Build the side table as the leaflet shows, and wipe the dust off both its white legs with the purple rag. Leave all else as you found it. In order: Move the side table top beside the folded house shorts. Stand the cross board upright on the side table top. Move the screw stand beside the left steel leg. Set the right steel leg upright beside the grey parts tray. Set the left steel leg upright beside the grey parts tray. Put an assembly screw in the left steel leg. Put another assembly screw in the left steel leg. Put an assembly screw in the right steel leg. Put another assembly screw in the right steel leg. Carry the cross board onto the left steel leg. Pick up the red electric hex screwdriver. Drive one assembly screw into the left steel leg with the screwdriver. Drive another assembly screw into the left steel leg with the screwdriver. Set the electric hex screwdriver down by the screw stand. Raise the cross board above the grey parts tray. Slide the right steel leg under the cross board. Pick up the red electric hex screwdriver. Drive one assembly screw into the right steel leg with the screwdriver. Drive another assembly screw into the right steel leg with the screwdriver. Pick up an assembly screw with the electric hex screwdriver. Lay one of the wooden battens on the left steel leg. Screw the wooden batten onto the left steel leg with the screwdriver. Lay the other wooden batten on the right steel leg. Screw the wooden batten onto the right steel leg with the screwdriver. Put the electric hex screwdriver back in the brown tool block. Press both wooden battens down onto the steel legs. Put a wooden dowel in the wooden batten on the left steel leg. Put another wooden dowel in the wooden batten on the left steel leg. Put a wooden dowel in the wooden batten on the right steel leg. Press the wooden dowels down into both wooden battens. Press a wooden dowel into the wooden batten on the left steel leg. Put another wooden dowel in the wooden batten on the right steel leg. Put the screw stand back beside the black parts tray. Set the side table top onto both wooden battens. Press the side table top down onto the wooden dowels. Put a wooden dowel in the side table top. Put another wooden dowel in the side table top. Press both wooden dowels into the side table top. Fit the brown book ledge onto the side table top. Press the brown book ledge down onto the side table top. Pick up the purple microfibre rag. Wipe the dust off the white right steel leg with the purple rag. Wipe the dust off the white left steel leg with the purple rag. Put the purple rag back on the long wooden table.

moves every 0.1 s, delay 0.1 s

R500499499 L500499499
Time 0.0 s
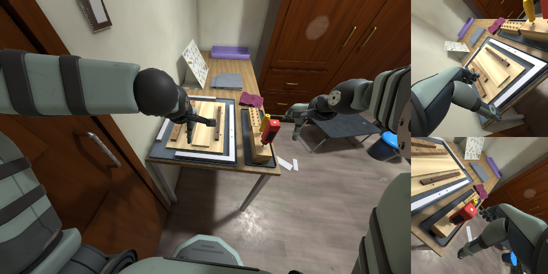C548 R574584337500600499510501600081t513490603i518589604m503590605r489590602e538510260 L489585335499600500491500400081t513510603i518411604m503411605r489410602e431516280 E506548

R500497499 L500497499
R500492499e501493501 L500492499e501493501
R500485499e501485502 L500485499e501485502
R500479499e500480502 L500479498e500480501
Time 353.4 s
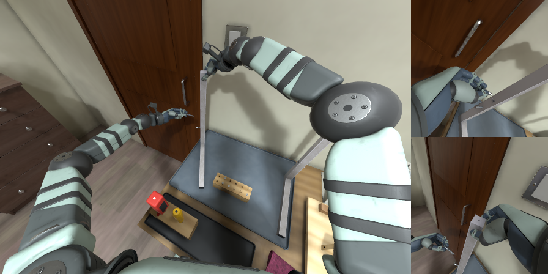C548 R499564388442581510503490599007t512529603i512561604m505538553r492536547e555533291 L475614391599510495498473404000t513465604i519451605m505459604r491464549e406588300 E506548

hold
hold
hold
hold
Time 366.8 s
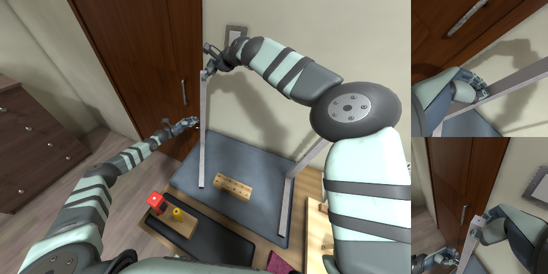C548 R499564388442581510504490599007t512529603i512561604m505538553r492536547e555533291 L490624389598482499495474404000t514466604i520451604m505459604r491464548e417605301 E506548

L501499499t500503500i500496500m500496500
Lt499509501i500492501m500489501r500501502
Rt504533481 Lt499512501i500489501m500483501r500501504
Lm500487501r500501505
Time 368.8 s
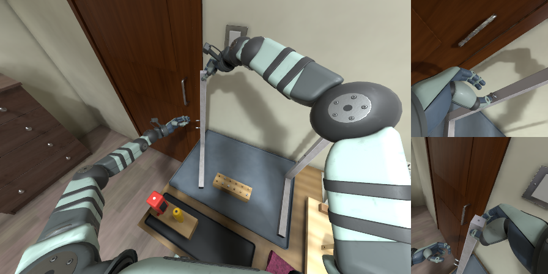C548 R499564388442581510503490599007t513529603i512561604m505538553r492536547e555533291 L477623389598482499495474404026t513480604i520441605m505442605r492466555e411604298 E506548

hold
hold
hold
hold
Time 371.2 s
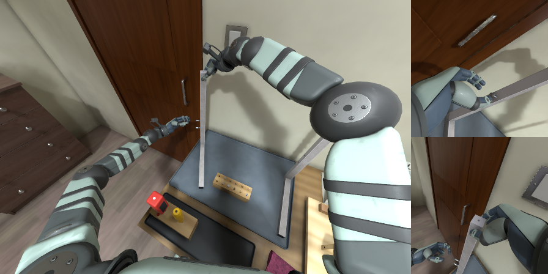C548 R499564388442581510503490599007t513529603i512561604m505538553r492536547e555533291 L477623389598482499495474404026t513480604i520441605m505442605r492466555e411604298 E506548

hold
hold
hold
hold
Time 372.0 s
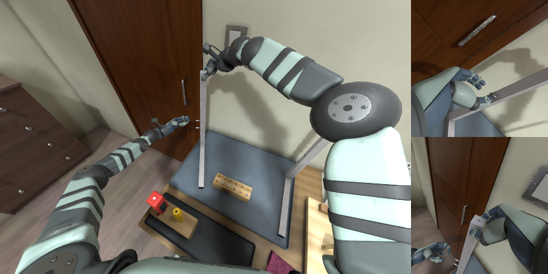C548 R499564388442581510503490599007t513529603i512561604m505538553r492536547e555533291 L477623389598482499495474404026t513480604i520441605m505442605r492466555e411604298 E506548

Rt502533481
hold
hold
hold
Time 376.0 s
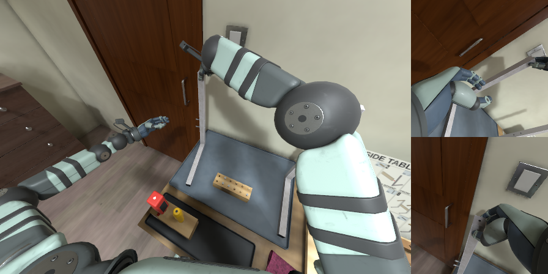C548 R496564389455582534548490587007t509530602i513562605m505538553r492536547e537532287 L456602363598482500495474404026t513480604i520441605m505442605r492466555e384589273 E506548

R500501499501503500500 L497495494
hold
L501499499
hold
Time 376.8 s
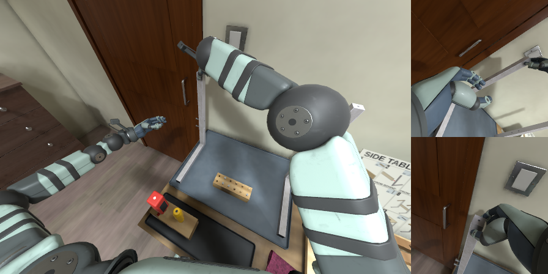C548 R496564390456582536551490586007t512530602i512561604m505538553r492536547e536532287 L455601362598482499495474404026t513480604i520441605m505442605r492466555e383588271 E506548

hold
hold
hold
hold
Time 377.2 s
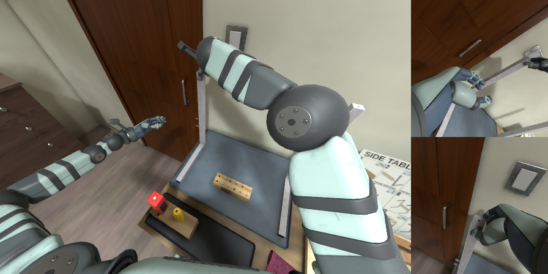C548 R496564390456582536551490586007t512530602i512561604m505538553r492536547e536532287 L455601362598482499495474404026t513480604i520441605m505442605r492466555e383588271 E506548

hold
hold
hold
hold
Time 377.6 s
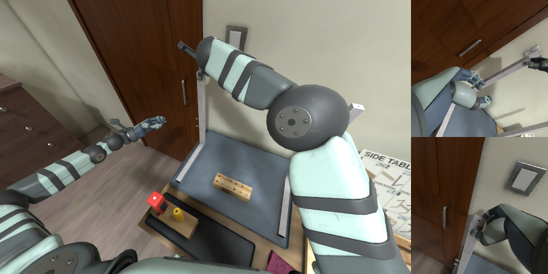C548 R496564390456582536551490586007t512530602i512561604m505538553r492536547e536532287 L455601362598482499495474404026t513480604i520441605m505442605r492466555e383588271 E506548

hold
hold
Rt506533481
hold
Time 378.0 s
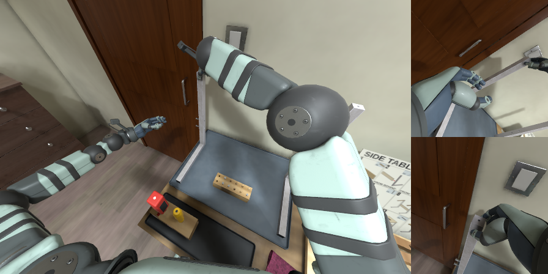C548 R496564390456582536550490586007t512530602i512561604m505538553r492536547e536532287 L455601362598482499495474404026t513480604i520441605m505442605r492466555e383588271 E506548

hold
hold
Rt504532483i512449464
R500501498499500500500t501517494i505469489
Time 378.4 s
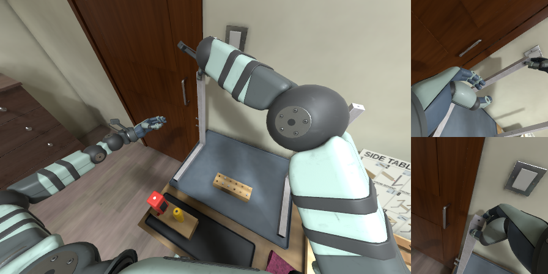C548 R496564390456582536550490586007t513529603i512561604m505538553r492536547e536532287 L455601362598482499495474404026t513480604i520441605m505442605r492466555e383588271 E506548

Rt499500500i500501500
R500502498500500500500t500501499
Rt499501499i499502500
Ri500501500
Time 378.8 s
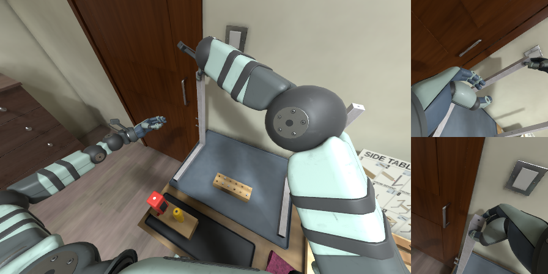C548 R496564389456583535551490586011t513527603i512563604m505538553r492536547e535533287 L455601362598482499495474404026t513480604i520441605m505442605r492466555e383588271 E506548

Rt499500500i500501500
Rt500495500i500505500m500500501r500500501
Rt499484501i500510501m500499504r500499504
Rt500480501i500511501m500500505r500497505
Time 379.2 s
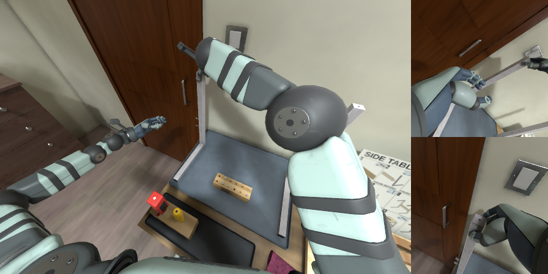C548 R496565389456582535551490586019t513521603i512569605m505538554r492536548e535533287 L455601362598482499495474404026t513480604i520441605m505442605r492466555e383588271 E506548

Rt500486501i500506500m500499506r500498506
Ri500501500m500500505
Rt500499500i500498500m500499504r500500503
Rr500500502
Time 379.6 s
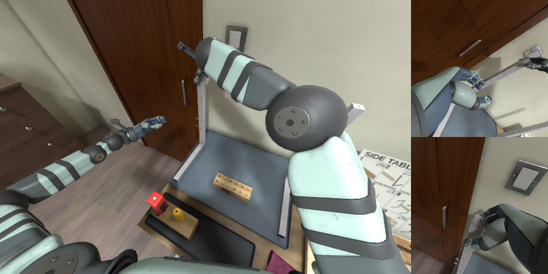C548 R496564389456582535551490586034t513508604i512573605m505536562r492534554e535533287 L455601362598482499495474404026t513480604i520441605m505442605r492466555e383588271 E506548

Ri500497500
Rm500500501
hold
R502497498
R503494498
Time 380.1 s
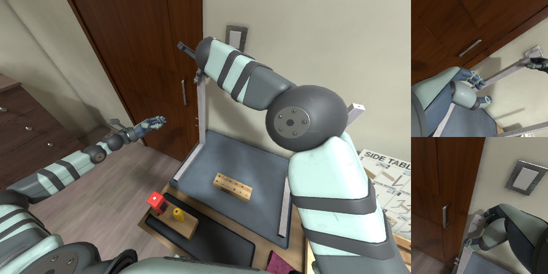C548 R496564389456582535551490586033t513508604i512571605m505536562r492534555e535533287 L455601362598482499495474404026t513480604i520441605m505442605r492466555e383588271 E506548

R505486496
R508476493
R511469489
R513467483
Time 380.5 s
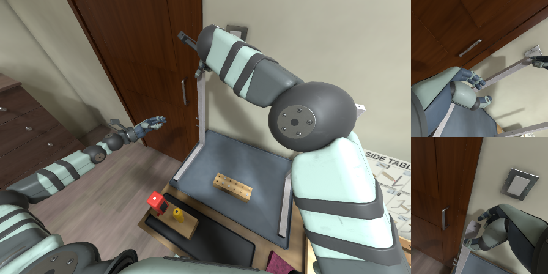C548 R498555387456582535551490586033t513508604i512571605m505536562r492534555e536529284 L455601361598482499495474404026t513480604i520441605m505442605r492466555e383588271 E506548

R512472476
R511479470
R509485464
R508489461
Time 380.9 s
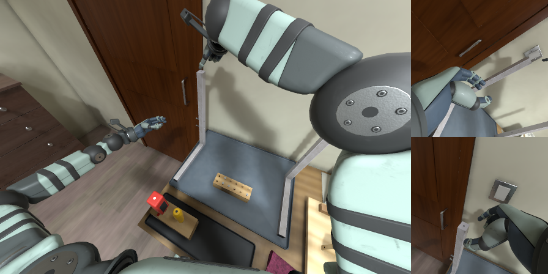C548 R502546378456582536551490586033t513508604i512571605m505536562r492534555e542521278 L455601362598482499495474404026t513480604i520441605m505442605r492466555e383588271 E506548

R507491461
R507492464
R505495472
R503497483
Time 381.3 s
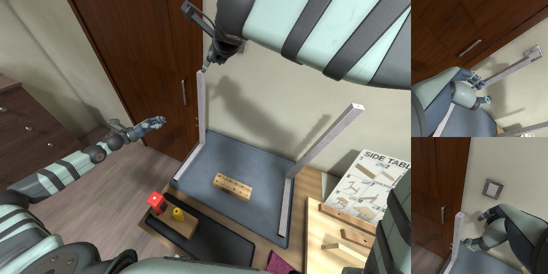C548 R505542362456582536551490586033t513508604i512571605m505536562r492534555e552512267 L455601362598482499495474404026t513480604i520441605m505442605r492466555e383588271 E506548

R502499492
hold
hold
hold
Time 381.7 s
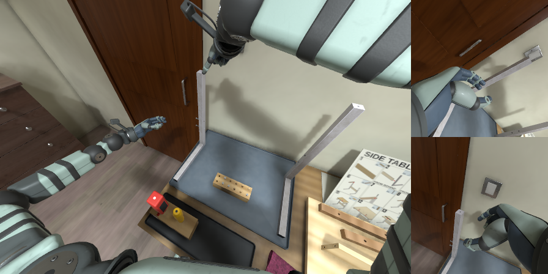C548 R505542359456582535551490586033t513508604i512571605m505536562r492534555e554510264 L455601362598482499495474404026t513480604i520441605m505442605r492466555e383588271 E506548

hold
hold
B499499495
B497495482
B495490465
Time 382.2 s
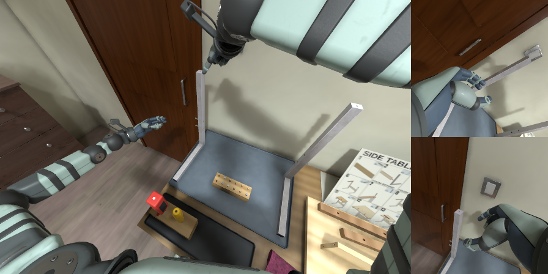C548 R505542359456583535551490586033t513508604i512571605m505536562r492534555e555510264 L455601362598482499495474404026t513480604i520441605m505442605r492466555e384588271 E506548

B493486450
B491483440
B490482435
B490482435
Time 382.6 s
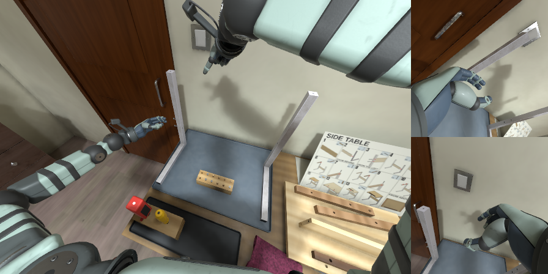C548 R505542359456582535551491586033t513508604i512571605m505536562r492534555e554510263 L455601361598482499494474404026t513480604i520441605m505442605r492466555e382588271 E506548

B491484440
B492487450
B494490464
B497495481
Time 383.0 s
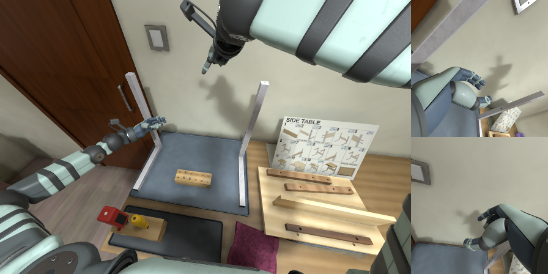C548 R505542359456582535551490586033t513508604i512571605m505536562r492534555e553510264 L454601362598482499495474404026t513480604i520441605m505442605r492466555e382588271 E506548

hold
hold
hold
hold
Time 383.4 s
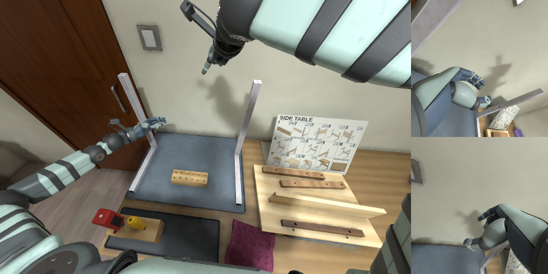C548 R505542359456583535551490586033t513508604i512571605m505536562r492534555e554510264 L455601362598482499495474404026t513480604i520441605m505442605r492466555e383588271 E506548

hold
hold
hold
R500499499
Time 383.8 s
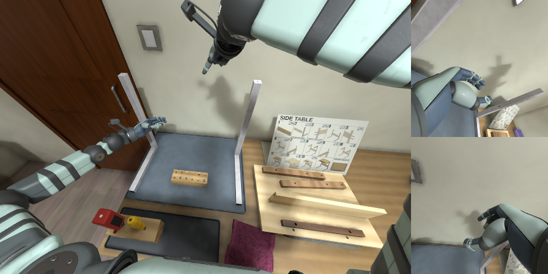C548 R505542359456582535551490586033t513508604i512571605m505536562r492534555e553510264 L455601362598482499495474404026t513480604i520441605m505442605r492466555e382588271 E506548

hold
hold
Rt500499500i501501500m500500501
Rt500495501i502506501m499501511
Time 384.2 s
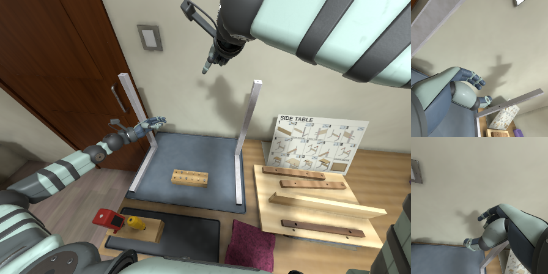C548 R505542359456582535551490586033t513508604i512571605m505536563r492534555e554510264 L455601362598482499495474404026t513480604i520441605m505442605r492466555e383588271 E506548

Rt500488500i505512500m499513530
Rt500485499i505515499m499540539
Rt500487498i506511498m501544530
Rm501536511
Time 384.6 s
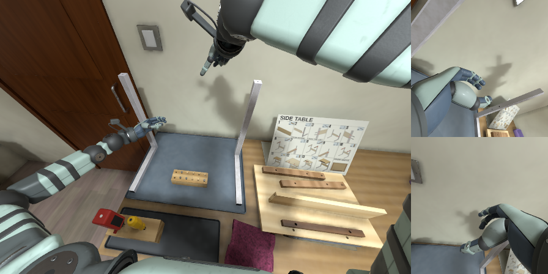C548 R505542359456582535551490586072t512493604i518587605m504569604r492534555e554510264 L455601362598482499495474404026t513480604i520441605m505442605r492466555e383588271 E506548

Rm501521501
Ri500501500
hold
hold
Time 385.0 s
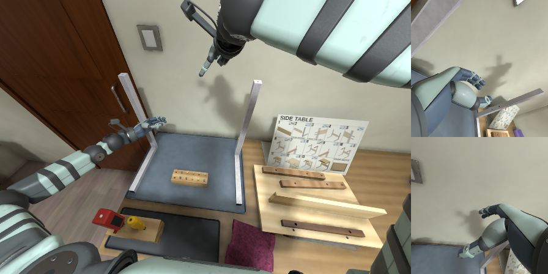C548 R505542359456582535551490586081t512490603i520589604m505589605r492534555e554510264 L455601362598482499495474404026t513480604i520441605m505442605r492466555e383588271 E506548

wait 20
R501500498t500502501 Lt500501500i500499500m500499500
R501504497500498499500t500509502i500497501m500496500 Lt500504500i500496500m500496500
R501509495501494498500t500512501i500493501m500493500 Lt500508500i500492500m500492500
R501522492502487496500t500514501i500490501m500490500 Lt500510500i500490500m500490500
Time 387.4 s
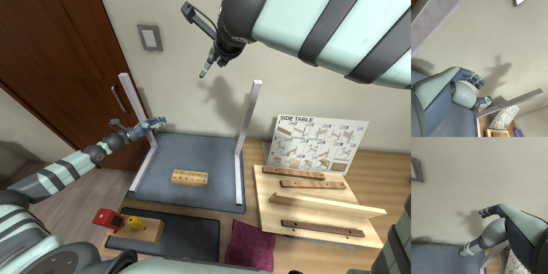C548 R505543359456583534548490587080t512495605i520587605m505587605r492534555e554510264 L455601362598482499495474404030t513482604i520439605m505439605r492466555e383588271 E506548

R500536488502480493500t500511500i500490500m500489500 Lt500509500i500492500m500492500
R500544485503476491500t500510500i500490500m500489500
R499548484503474491500t500510500i500490500m500489500 L502498499
R498549483503473491500t500511500i500489500m500489500 L505496499501500501500
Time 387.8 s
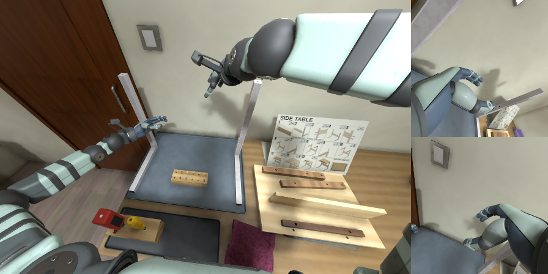C548 R504563352457587522513482597049t513511605i520572606m505572605r492534555e569513266 L455601362598482499495474404049t513492604i520430605m505430605r492466555e383588271 E506548

R498549483503473490500t500511500i500490500m500489500 L511493500501501503500
R499549483503473490500t500510500i500490500m500489500 L525486502503501507500
R499549483503473490500t500503500i500492500m500490500 L538477504505502511500
R499549483503473490500t500504500i500494500m500495500 L548472505505503513500
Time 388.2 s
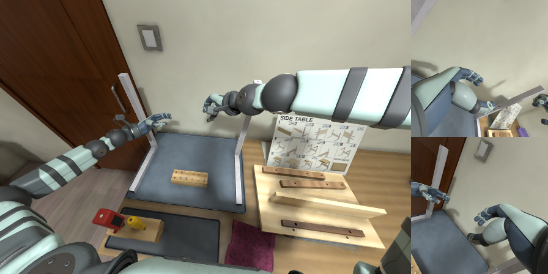C548 R503585345464593510470479593024t512522605i520559606m505558605r492534555e578519273 L465595363600492497495477403050t513492604i520430605m505430605r492466555e385586276 E506548

R498550483503473490500t500504499i500497499e509523523 L552470505505503514500
R498550483503473490500t502518494i499491497m500493497r500500499 L552469505506503514500
R498549483503472490500t500502499i500498499m500498499r500500501 L552468505506503514500
R497549483503472490500t501508497i500495499m500495498r500500499 L552468505506503515500e532479537
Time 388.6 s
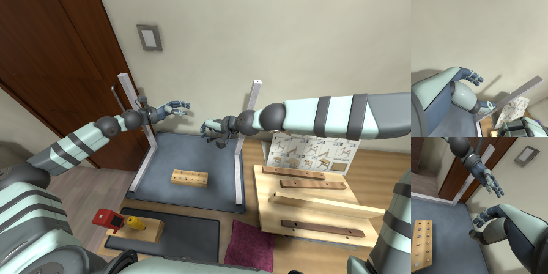C548 R502607337476597501432482571007t513532602i519552604m505552604r492534555e579528282 L487583366599513492494484401050t513492604i520430605m505430605r492466555e393579289 E506548

R497549483503473490500t499492503i501504502m500502502r500500501 L552468504506503515500
R498550482503473490500t500498501i500502501m500501501 L553469504506503514500
R498549482503473490500t499493502i500502501m500503501 L553469504507502514500
R497546483503475491500 L553469504506502515500
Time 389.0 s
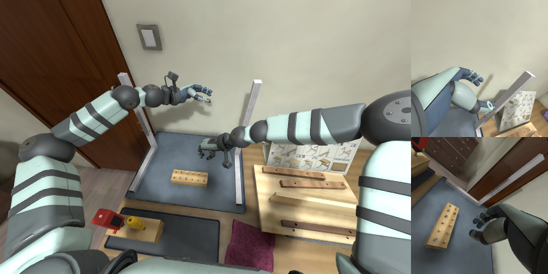C548 R501626331489599498410491542013t513528604i520554605m505553605r492534556e575535289 L507572368594532489492491401050t513492604i520430605m505430605r492466555e405570300 E506548

R497540485503478492500 L553469504506503515500
R499527489502484494500 L550470504506503513500
R500514493501491497500 L544474503505502512500
R500505496 L530482501504501508500
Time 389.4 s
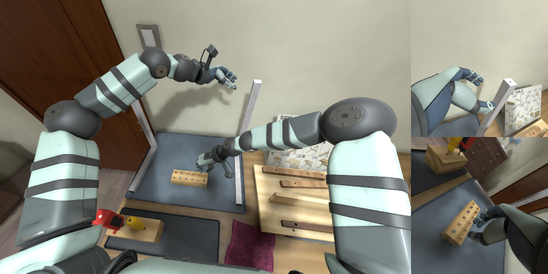C548 R500641326500600500401500514017t512525604i520554605m505555605r492534556e566542295 L528560370585552489488498401050t513492604i520430605m505430605r492466555e429552307 E506548

R500501498 L516490499503500504500
L505496500501500502500
hold
hold
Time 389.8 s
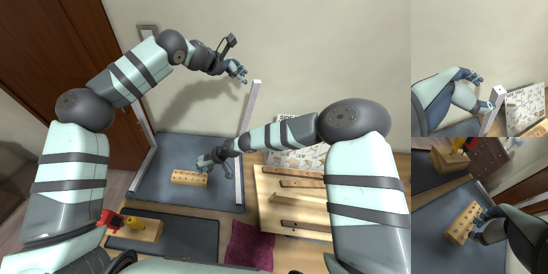C548 R500642325500600500401500512017t512524604i520554605m505555605r492534556e565543296 L535556371581558490488500401050t513492604i520430605m505430605r492466555e441544307 E506548

hold
hold
L500499498
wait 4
R499500499 L499500498
hold
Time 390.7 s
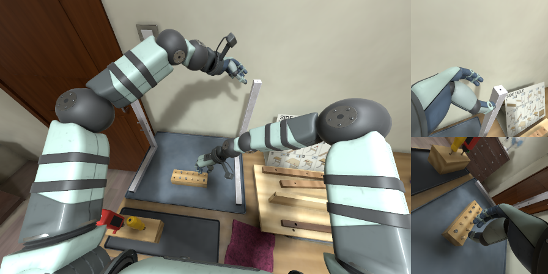C548 R500642325500600500401500513017t512524604i520554605m505555605r492534556e565543296 L535556371581558490488500401050t513492604i520430605m505430605r492466555e441545307 E506548

hold
hold
L501500499
L504502499
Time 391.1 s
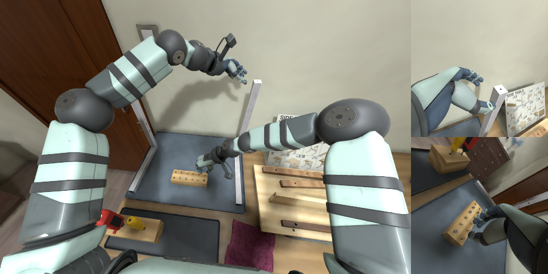C548 R500642325500600500401500513017t512524604i520554605m505555605r492534556e565543296 L534557371581558490488500401050t513492604i520430605m505430605r492466555e440545307 E506548

L509507498e508508505
L513510497500500499500
L515511497
L515511498
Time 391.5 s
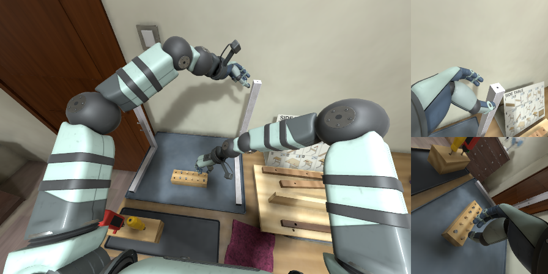C548 R500642325500600500401500513017t512524604i520554605m505555605r492534556e565543296 L540561371581557490488500401050t513492604i520430605m505430605r492466555e443548309 E506548

R500499499 L514510498
L512508497
L509506497
L508505497
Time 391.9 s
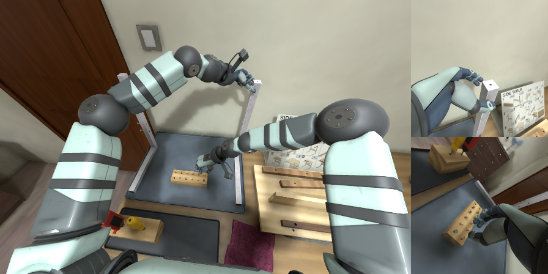C548 R500642325500600500401500513017t512524604i520554605m505555605r492534556e565543296 L545565370581557490488500401050t513492604i520430605m505430605r492466555e447550310 E506548

L505503498
L503501498
hold
hold
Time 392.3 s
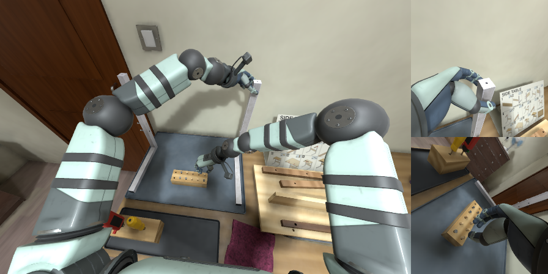C548 R500642325500600500401500512017t512524604i520554605m505555605r492534556e565543296 L547566370581557490488500401050t513492604i520430605m505430605r492466555e448550310 E506548

hold
Lt500496500i500503500m500503500
Lt500494500i500505500m500505500
Li500505500
Lt500495500i500505500m500505500
Lt500496500i500505500m500505500
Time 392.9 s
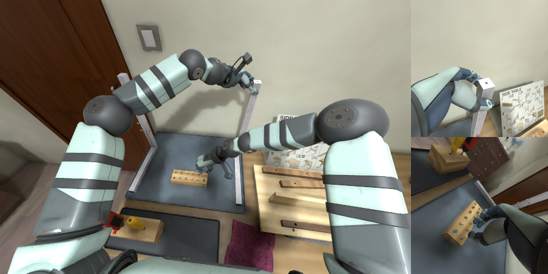C548 R500642325500600500401500513017t512524604i520554605m505555605r492534556e565543296 L547566370581557490488500401039t513486604i520435605m505435605r492466555e448550310 E506548

Lt500496500i500505500m500505500
Lt500496500i500505500m500505500
Lt500496500i500505500m500505500
Lt500496500i500505500m500505500
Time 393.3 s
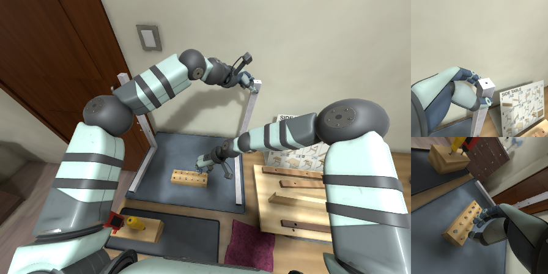C548 R500642325500600500401500513017t512524604i520554605m505555605r492534556e565543296 L547566370581557490488500401028t513482604i520441605m505441605r492466555e448550310 E506548

Lt500496500i500505500m500505500
Lt500496500i500501500m500505500
Li500502499m500501499
Lt500488497i499506498m500505498r500500498
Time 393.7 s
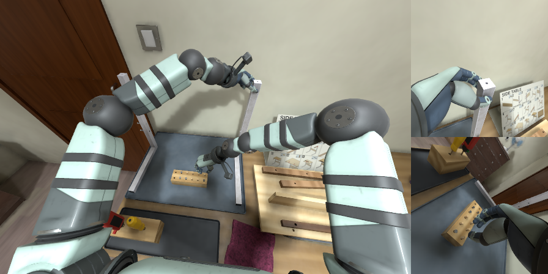C548 R500642325500600500401500513017t512524604i520554605m505555605r492534556e565543296 L546566370581557490488500401023t513480605i520444606m505444606r492466555e448550310 E506548

Lt501481494i499510497m500508496
Lt502480493i499511497m500510496r500500498
Lt502480493i498512497m499511496r500500498
Lr500500498
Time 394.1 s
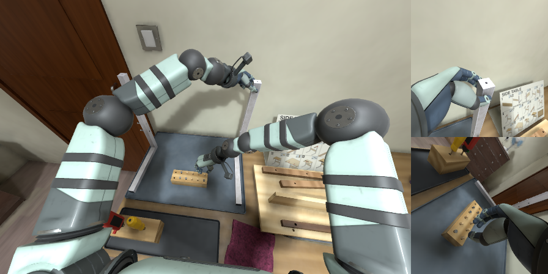C548 R500642325500600500401500513017t512524604i520554605m505555605r492534556e565543296 L547566370581557490488500401021t513478604i520444605m506444605r492466553e448550310 E506548

Lr500500498
Lr500500498
hold
Lr500500498
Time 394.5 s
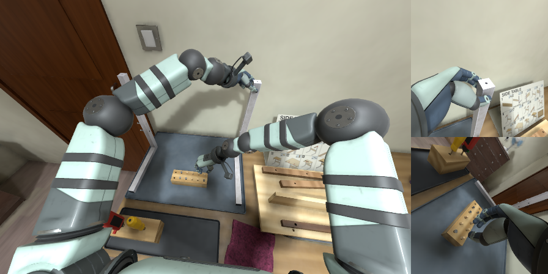C548 R500642325500600500401500513017t512524604i520554605m505555605r492534556e565543296 L547566370581557490488500401021t513478604i519445605m505445605r492466550e448550310 E506548

hold
hold
R500512499 Lr500499498
R500524499
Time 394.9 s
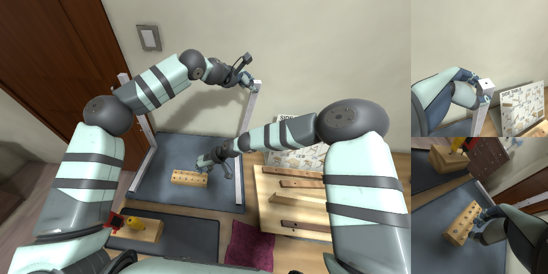C548 R500644325500600500401500512017t512524604i520554605m505555605r492534556e565545297 L547566370581557490488500401021t513478604i519445605m505445605r492466548e448550310 E506548

R500529499
R500526500
R500516499 Lr500499500
hold
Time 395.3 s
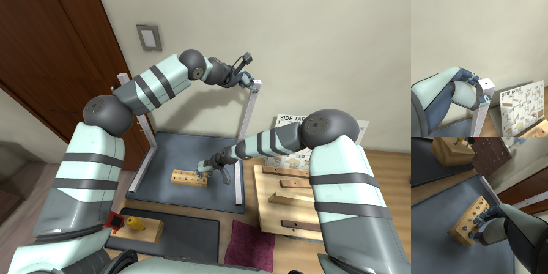C548 R500655325500600500401500512017t512524604i520554605m505555605r492534556e563552300 L547566370581557490488500401021t513478604i519445605m505445605r492465547e448550310 E506548

hold
hold
hold
hold
